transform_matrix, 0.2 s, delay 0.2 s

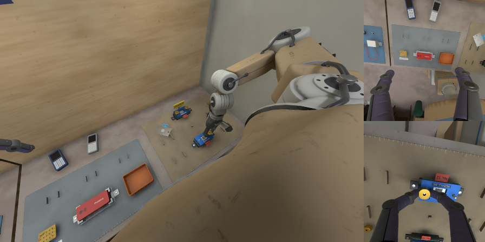R 212 -375 46, 0 0 -100, 2 100 0, 18, tips 0 -18 146, 0 17 146. L 358 198 373, 0 0 -100, 0 -100 0, 126, tips 0 75 146, 0 -74 147. Base. Head -42 54. Camera 71 -50 605, 43 -39 -82, -67 -75 0
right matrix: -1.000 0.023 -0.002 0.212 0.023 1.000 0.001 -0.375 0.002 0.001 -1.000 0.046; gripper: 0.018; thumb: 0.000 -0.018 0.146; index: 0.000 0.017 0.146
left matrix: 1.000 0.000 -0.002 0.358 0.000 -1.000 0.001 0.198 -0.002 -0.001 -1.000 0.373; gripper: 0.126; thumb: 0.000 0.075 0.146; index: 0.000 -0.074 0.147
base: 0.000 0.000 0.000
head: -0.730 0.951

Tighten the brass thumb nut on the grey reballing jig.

right matrix: -0.550 0.835 -0.003 0.212 0.835 0.550 0.004 -0.375 0.004 0.000 -1.000 0.046; gripper: 0.004; thumb: 0.000 -0.010 0.143; index: 0.000 0.006 0.142
left matrix: 1.000 0.001 -0.002 0.358 0.001 -1.000 0.001 0.198 -0.002 -0.001 -1.000 0.373
head: -0.728 0.950
